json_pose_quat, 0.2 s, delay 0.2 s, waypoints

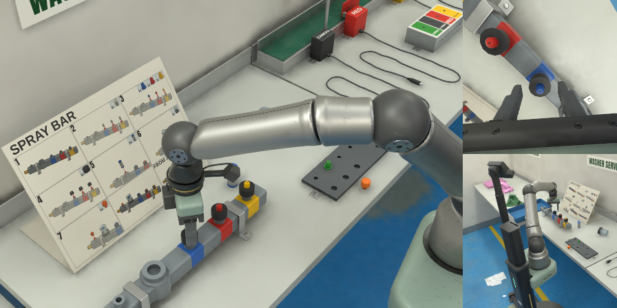R 524 337 113, 0 0 -100, -65 76 0, 52. Base. Camera 47 1017 1047, 36 -65 -67, -87 -49 0
{"arm": {"position": [0.524, 0.337, 0.113], "rotation": [0.001, -0.349, 0.937, 0.001], "gripper": 0.052}, "base": [0.000, 0.000, 0.000]}

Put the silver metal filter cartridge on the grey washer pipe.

{"arm": {"position": [0.533, 0.280, 0.157], "rotation": [0.001, -0.618, 0.786, 0.001]}}
